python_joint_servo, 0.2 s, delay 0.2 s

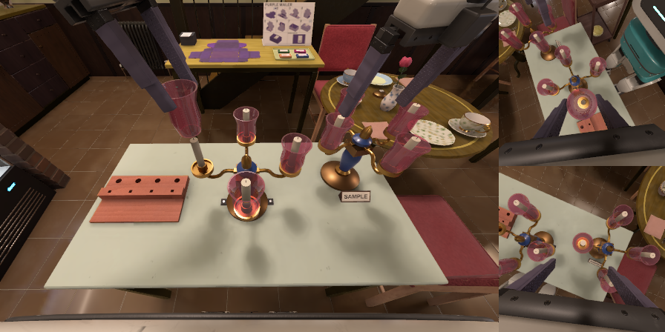R joints 120 50 -93 96 -73 100 33, 473 -252 357, 14 4 -99, 27 -96 0, 128. L joints 112 38 -82 85 -55 99 -48, 446 122 396, -10 -36 -93, -97 25 0, 69. Torso joints 347. Base. Head 0 50. Camera 147 0 552, 64 0 -77, 0 -100 0
right.servo_j([2.087, 0.870, -1.619, 1.679, -1.272, 1.752, 0.568])
right.gripper.move(0.128)
left.servo_j([1.962, 0.665, -1.423, 1.478, -0.968, 1.736, -0.841])
left.gripper.move(0.069)
torso.move(0.347)
base.move(0.000, 0.000, 0.000)
head.move(0.000, 0.872)

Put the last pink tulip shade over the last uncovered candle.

left.servo_j([1.945, 0.677, -1.425, 1.502, -0.979, 1.714, -0.841])
left.gripper.move(0.065)
